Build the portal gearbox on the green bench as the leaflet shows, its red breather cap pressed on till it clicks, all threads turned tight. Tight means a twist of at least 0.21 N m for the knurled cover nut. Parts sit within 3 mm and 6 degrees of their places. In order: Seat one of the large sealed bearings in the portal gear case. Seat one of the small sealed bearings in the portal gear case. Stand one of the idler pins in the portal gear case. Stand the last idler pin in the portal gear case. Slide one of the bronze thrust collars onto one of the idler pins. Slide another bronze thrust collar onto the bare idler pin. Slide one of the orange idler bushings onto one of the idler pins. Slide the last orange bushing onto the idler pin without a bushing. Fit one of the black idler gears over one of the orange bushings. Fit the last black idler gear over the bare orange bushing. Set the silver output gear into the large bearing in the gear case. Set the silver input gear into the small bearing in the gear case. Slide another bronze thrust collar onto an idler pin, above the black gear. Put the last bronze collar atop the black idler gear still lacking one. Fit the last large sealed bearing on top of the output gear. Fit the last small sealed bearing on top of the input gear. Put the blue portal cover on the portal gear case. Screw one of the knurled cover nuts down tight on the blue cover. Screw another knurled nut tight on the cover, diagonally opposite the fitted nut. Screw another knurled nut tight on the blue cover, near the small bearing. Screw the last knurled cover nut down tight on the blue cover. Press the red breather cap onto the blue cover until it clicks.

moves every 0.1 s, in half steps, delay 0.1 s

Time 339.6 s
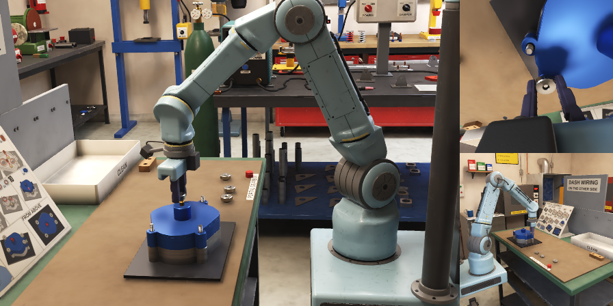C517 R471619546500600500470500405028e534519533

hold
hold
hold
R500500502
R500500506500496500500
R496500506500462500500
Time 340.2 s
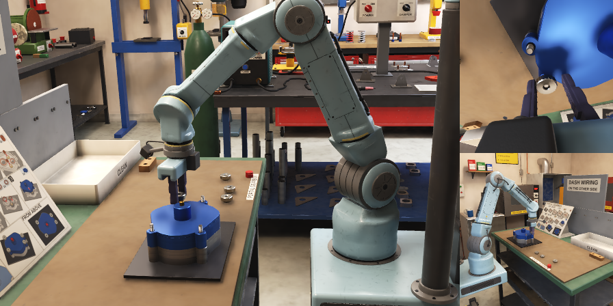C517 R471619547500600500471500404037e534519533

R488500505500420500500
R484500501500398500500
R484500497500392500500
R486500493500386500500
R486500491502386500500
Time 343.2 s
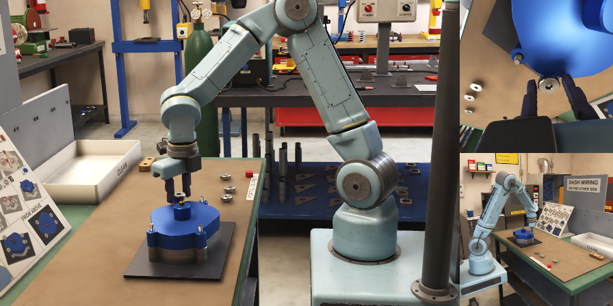C517 R472619546500600500451500413037e534521569

R492502498500454500500
R498500496500488500463
hold
hold
hold
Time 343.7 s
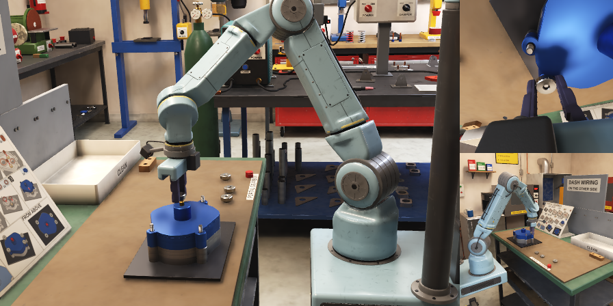C517 R471619546500600500471500404027e533522571

R500500500
hold
R502500500500522500500
R506500496500566500500
R510500494500598500500
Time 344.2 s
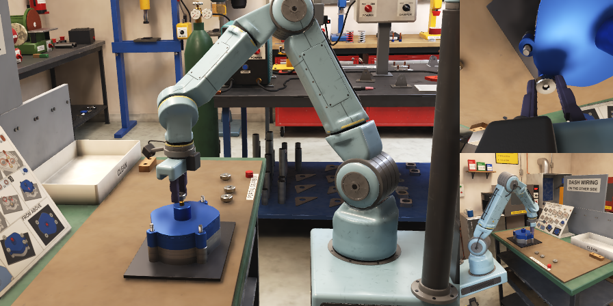C517 R471619546500600500449500414027e534521568

R508500492498606500500
R506500490498606500500
R504500490500606500500
R502500490500604500500
R499500488498606500500
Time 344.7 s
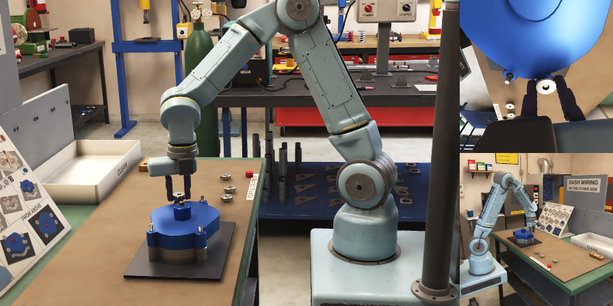C517 R473619543500600500400500497027e535518560

R498500490498604500500
R496500490500606500500
R496500490500606500500
R494500492500606500500
R492500494498604500500
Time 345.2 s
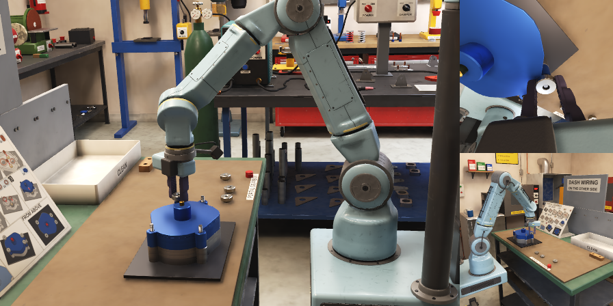C517 R471620540500600500443500582027e534518553

R492500496498606500500
R490500498500606500500
R490500500498608498500
R490500502498612500500
R492500504498610500500
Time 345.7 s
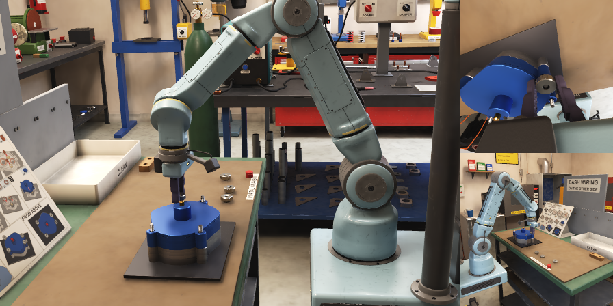C517 R468620540499600500540500591027e533519547

R492500506498612500500
R494500508498612500500
R496502510498612500500
R498502510498612500500
R502502510498610500500
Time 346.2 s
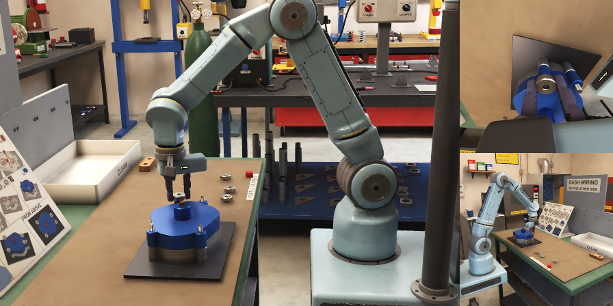C517 R466620543500600501600500509027e531519542

R504502510498610500500
R506502510498610500500
R508502508498612502500
R510502508498610502500
R510502504498610500500e505498488
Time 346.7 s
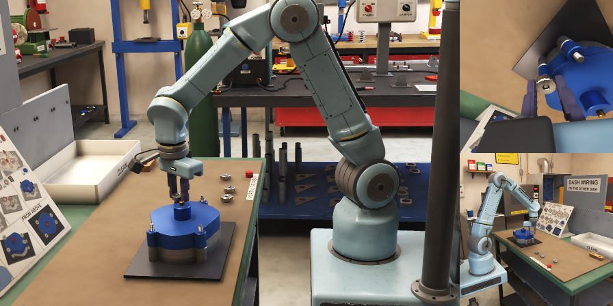C517 R467620546500600501558500418027e532519537

R512502503498612500500
R512502499498610500500
R512502497498606500500
R508502498500574500500
R504500498500532500500
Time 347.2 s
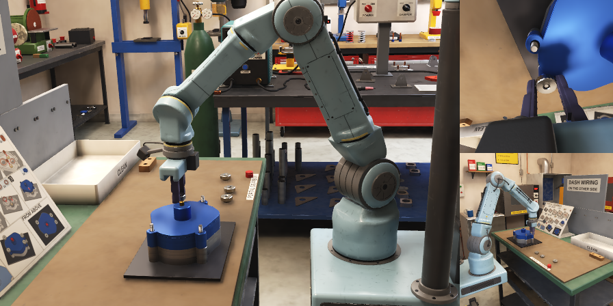C517 R470620547500600500469500405029e534519532

hold
R500500498
hold
R502500498500506500500
R502500498500512500500e499502486
R502500498500510500500
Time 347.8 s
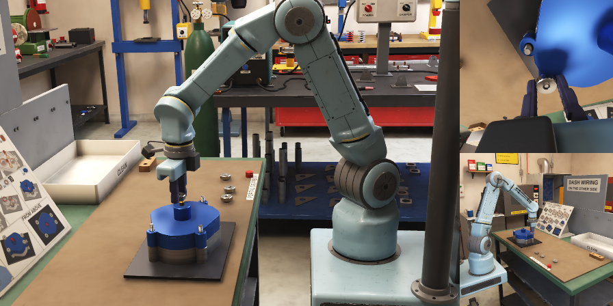C517 R471620546500600500463500407029e534519531

R500500498500506500500
hold
hold
R500500498500510500500
R502500498500516500500
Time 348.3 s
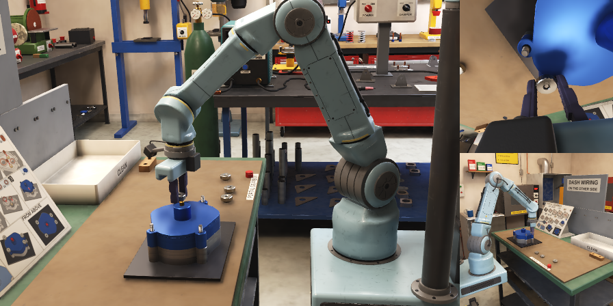C517 R471620546500600500459500409029e534520529

R502500496500512500500
hold
hold
R502502498498514500500
R502502496498524500500e494516450
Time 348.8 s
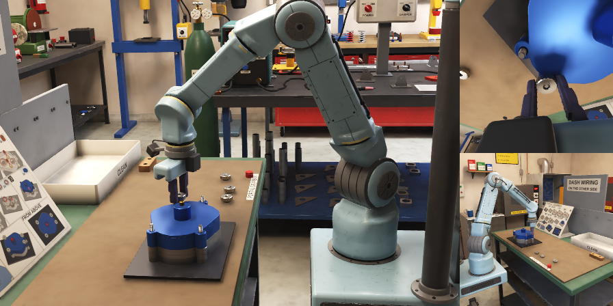C517 R471620546500600500451500413029e534521524

R502502496500516500500
R500502498
hold
R500502498500500498500
hold
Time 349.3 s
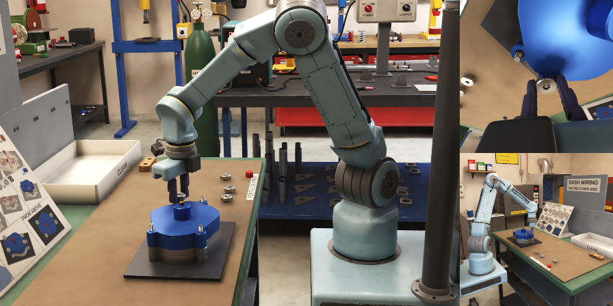C517 R471620546500600500443500418029e533522519

hold
R502502498500514500500e495512472
R502502498500526500500e491524446
R504502498500532500500e489530436
R502502498500530500500e489532438
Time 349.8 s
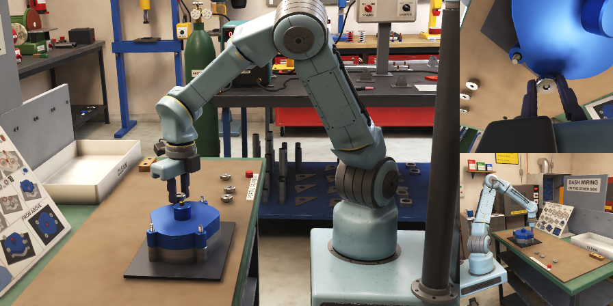C517 R472620546500600500432500426028e532526510

R502502500500518500500
hold
hold
R502502502500508498500e493512482
R502502500500512498500e493518472
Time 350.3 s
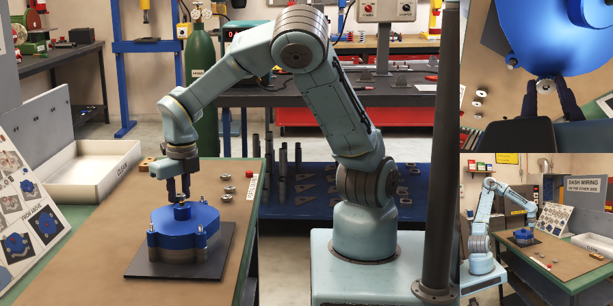C517 R472620545500600499425499434027e531529505

R502502502502510500500
R500502502
hold
hold
R500502502500502500510
hold
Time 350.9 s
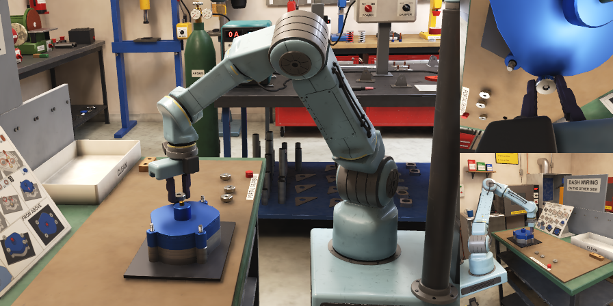C517 R472620545500600500422500438027e531530503

hold
hold
hold
hold
R502492502
R502480502e506502492
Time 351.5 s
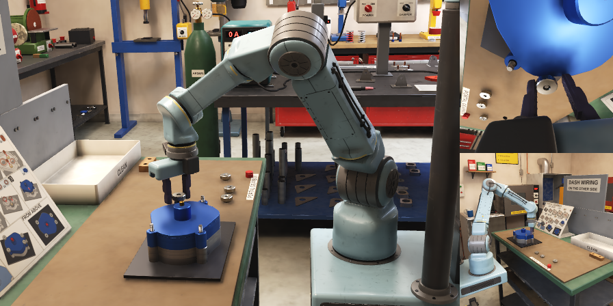C517 R472620545500600500421500438037e531530503

R502456502e511504479
R500436500500500498500e517506475
R502426500e517506477
R500426500e513508477
R500424500e507508480
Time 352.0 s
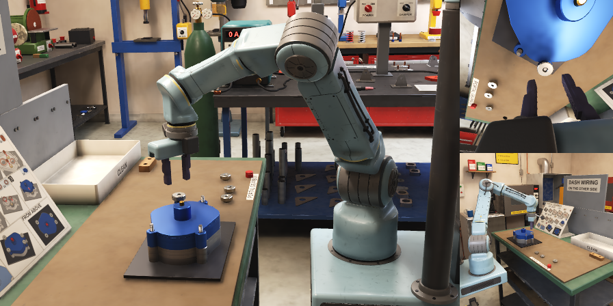C517 R473605545500600500421500438037e535532497

R500422500e505508482
R500424500e501508486
R500424502e498508490
R502428506e494506496
R506434510500496500505e496500502
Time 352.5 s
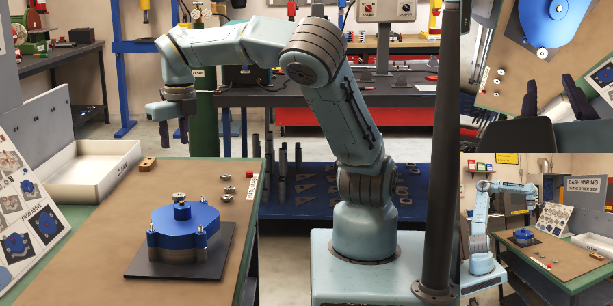C517 R473583546500600500421500438037e536533494

R513466521500468500500e511480522
R518500533500436498500e528460543
R520526535500418498500e535454554
R517536531500408500500e539454560
R517538529500404500500e537454566
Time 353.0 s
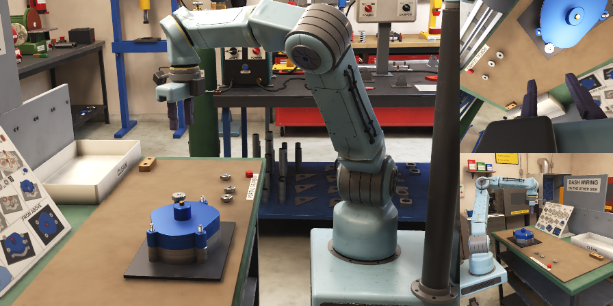C517 R477580552500600500460500408042e542524505

R515538529500404500500e535458572
R515538529500406502500e532464575
R515538529500406500500e528470575
R515538527500408500500e519476569
R515536527500408500500
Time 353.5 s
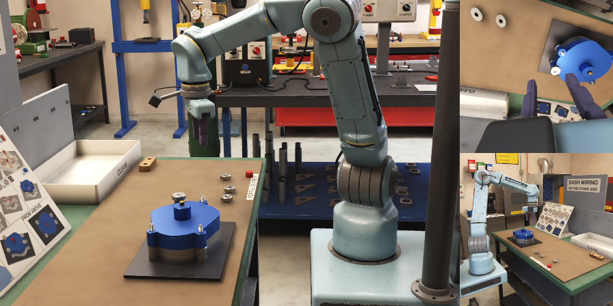C517 R481591561500600500548500412042e550515525

R517538527502406500500
R517538529502406500500
R517538527500406500500
R515538529500404500500
R515538529500406500500
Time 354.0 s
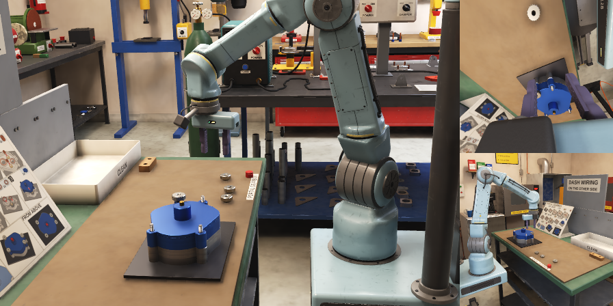C517 R486602568500600500599500483042e550513537

R517538527500406500500
R517538527502406500500
R515536527502410500500
R515536527500412500500
R515536527500412500500
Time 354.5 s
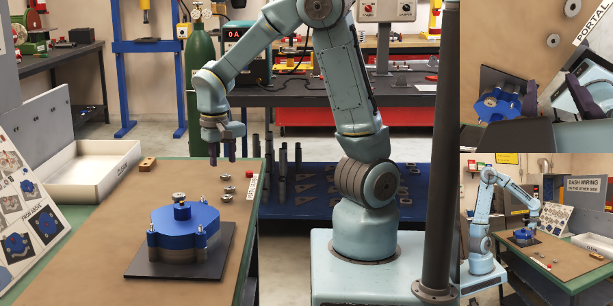C517 R490613576500600500575500566042e546513542

R515538525502418500500
R515540525502426500500
R511546520500452500500
R506554510500480500500
R502544504
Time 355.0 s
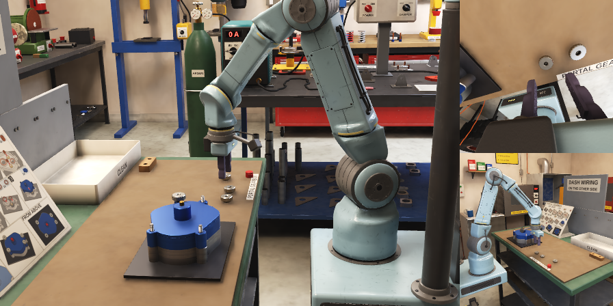C517 R494624582500600499523501597043e538516547

R500526502
R500510500e488504493
hold
hold
hold
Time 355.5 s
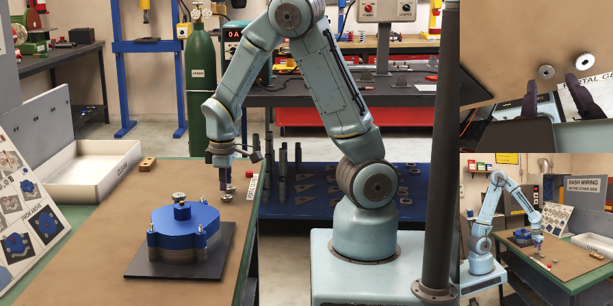C517 R494629582500600500523500597042e535517546

R500518498
R500536498
R500540500
R502534502
R502522504
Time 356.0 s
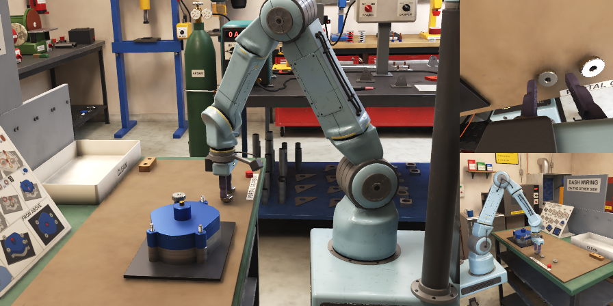C517 R494636582500600500523500597042e529520548

R500510504
R500502502
hold
R500500500500500500460
R500500500500500500460
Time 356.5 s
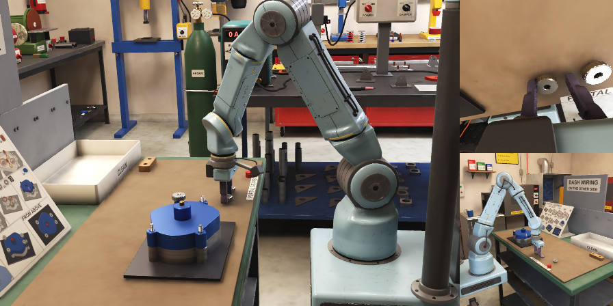C517 R494638583500600500522500597042e528521548

R500500500500500500460
R500500500500500500466
hold
hold
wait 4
R500472498
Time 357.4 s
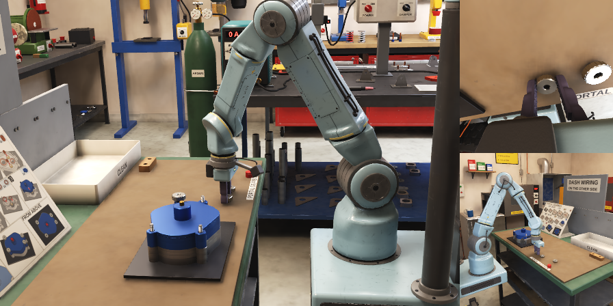C517 R494638583500600500522500597029e528521548

R500442494
R499432482
R495436468500496500500
R492452456500466500500
R492468448500434500500
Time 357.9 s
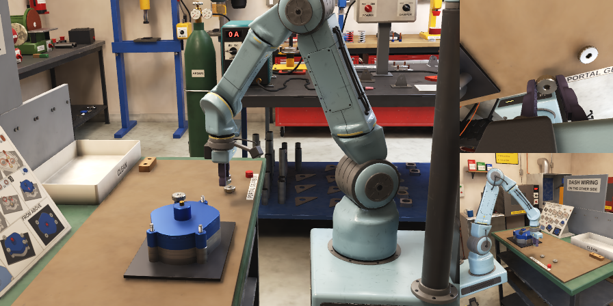C517 R493623576500600500512500599029e543515545

R489478444500418500500
R489480440502408500500
R491484438502406500500
R491484438500406500500
R491484440500406500500
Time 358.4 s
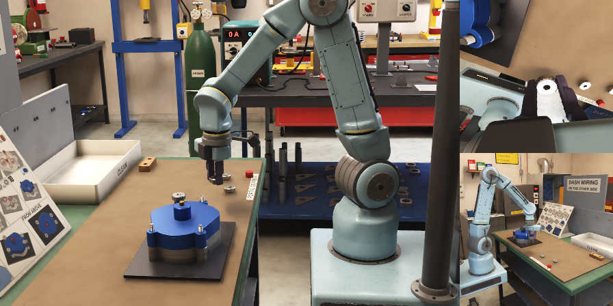C517 R491618560500600500434500575029e550512544

R489484440500406500500
R489482440500408500500
R489482438500406500500
R491484440500408500500
R491484440498406500500
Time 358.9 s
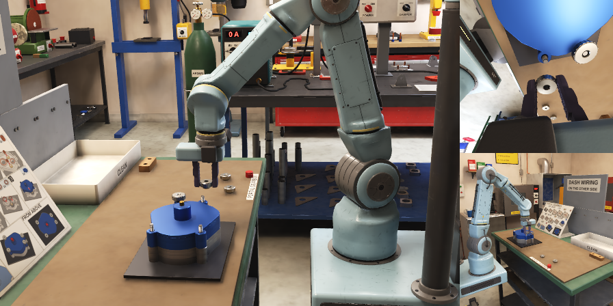C517 R488613544500600500400500494029e553512543

R489484440498406500500
R489484440500406500500
R489482440500406500500
R491484440500408500500
R491484440500406500500e495502482
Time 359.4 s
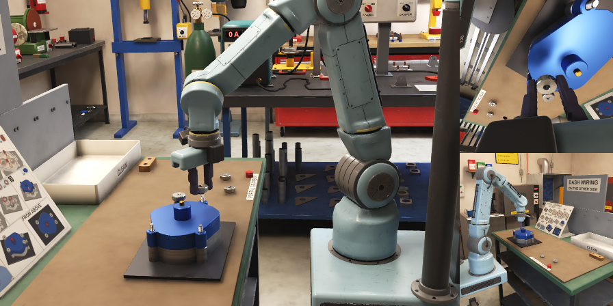C517 R485609527500600500442500419029e552512541

R491484444500412500500
R494488460500440500500
R495494480500468500500
R498498490500482500500e493502512
R500498492500484500500e491502524
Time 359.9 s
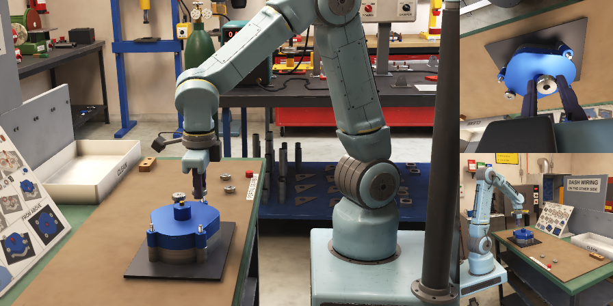C517 R484606518500600500489500401029e550513539

R498498492500486500500e489502527
R497496488500486500500e487502525
R498498490500484500500e487502527
R500498490498484500500e485502527
R500496490498484500500e485504527
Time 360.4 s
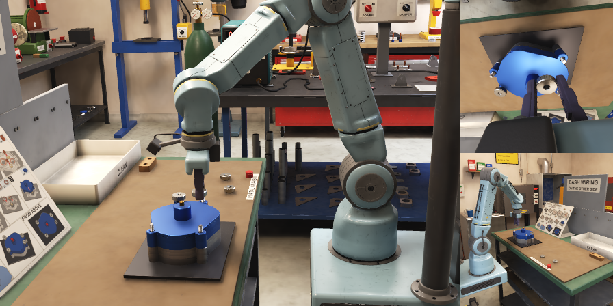C517 R483606515500600500504500400029e547513546

R498496490500484500500e483506527
R498498490500484500500e481508527
R497498486500480500500e476510533
R497496480500472500500e462516544
R497494476500466500500e450524554
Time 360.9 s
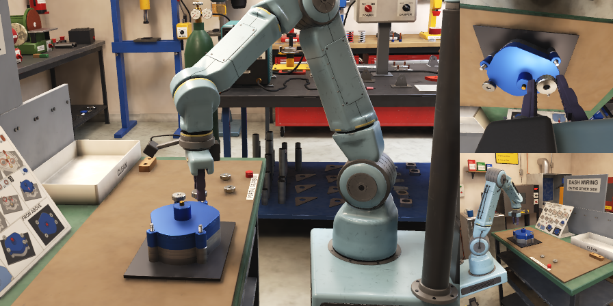C517 R482605512500600500524500403029e540516555

R497494476500464500500e443532559
R497496476500464500500e433542561
R495514478500478500500e434542545
R497536482500492500500e447532519
R499538488
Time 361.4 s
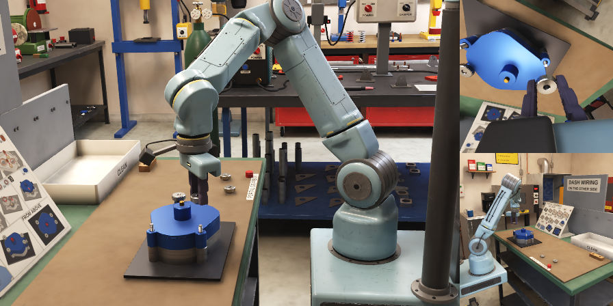C517 R481607506500600500546500411029e524525568

R500524496
R500510500
hold
hold
hold
R502504502
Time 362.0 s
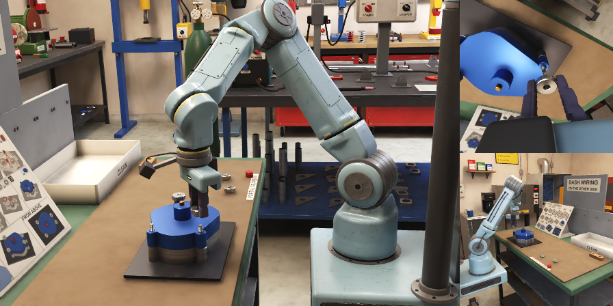C517 R481611505500600500547500411029e522526568

R502508502
R502510502
R500510500
R500510500
R500510500
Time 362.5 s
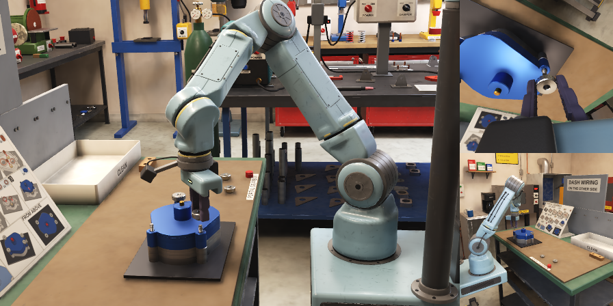C517 R482613506500600500546500411029e521527568

R500510500
R500510500
R500512500
R500512500
R500512500
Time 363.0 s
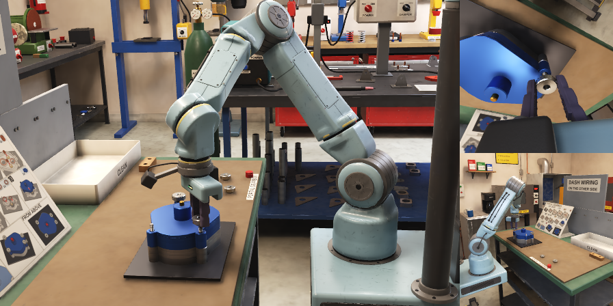C517 R482617505500600500547500412029e520528568

R500510500
R500510500
R500510500
hold
hold
R506504502500544500500
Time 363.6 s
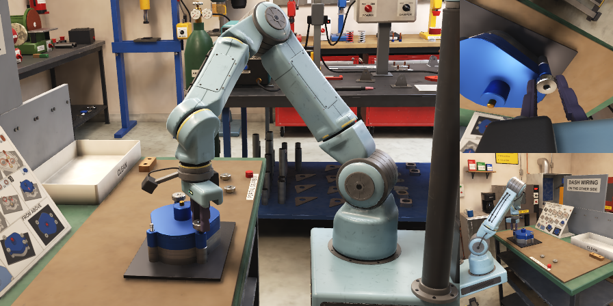C517 R482618506500600499546499411029e518529568

R512502503500590500500
R514500501502606500500
R514500499500608500500
R514500497500608500500
R514500495500606500500
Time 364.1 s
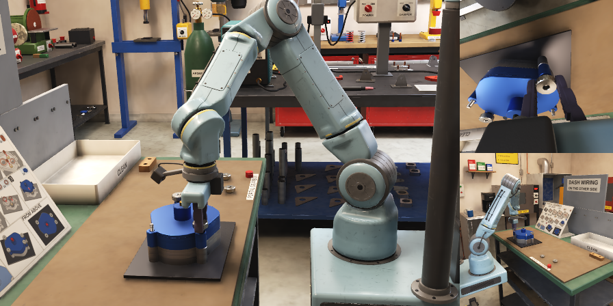C517 R485619505500600500465500406027e527522559

R512500493500606500500
R512500491500608498500
R510500492498606498500
R508500490500606500500
R506500490500606500500
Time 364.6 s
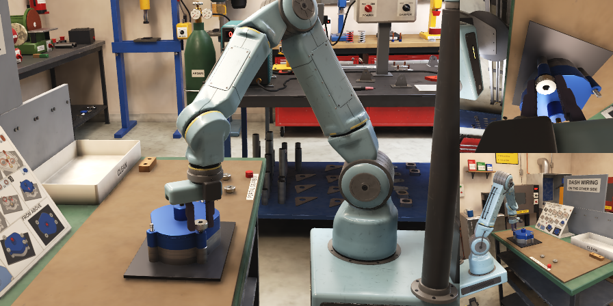C517 R487619503500600499402500480027e533518549

R504500490500606498500
R502500490500608498500
R498500490500608498500
R498500492498608498500e501502482
R496500494498608498500
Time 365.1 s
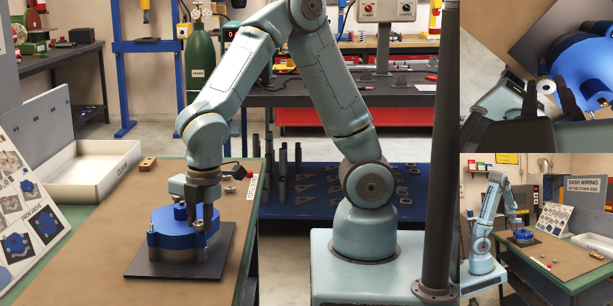C517 R485619500499600500431499573027e535518542

R494500496498608498500
R494500498500608498500
R492500500498610498500
R492500502498612498500
R492500504498614498500
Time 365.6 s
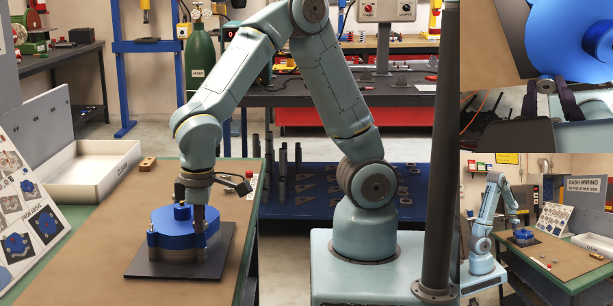C517 R482619499499600500527500596027e535518537

R494500506498614498500
R494500508498614498500
R496500510498610498500
R499500512498612500500
R501500512498614500500
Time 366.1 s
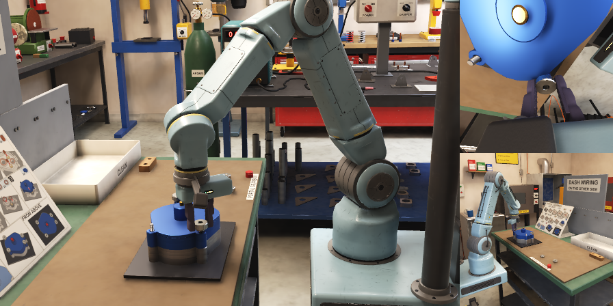C517 R480619502500600501597500523027e537518532

R505500512498610500500
R507500512498610500500
R509500512498612500500
R510500510498606500500e512496497
R508500508498584500500
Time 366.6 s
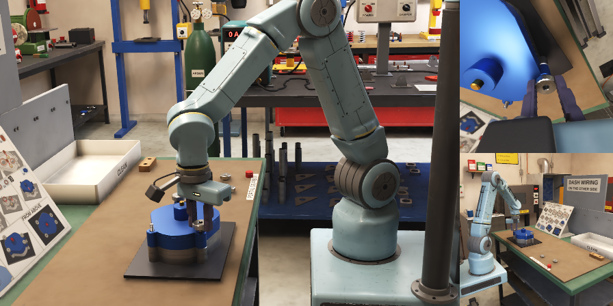C517 R481619505500600500568500427027e540517530

R506500504498550500500
R504500502500530500500
R504500502500526500500
R504500502500524500500
R504500502500524498500e507500488
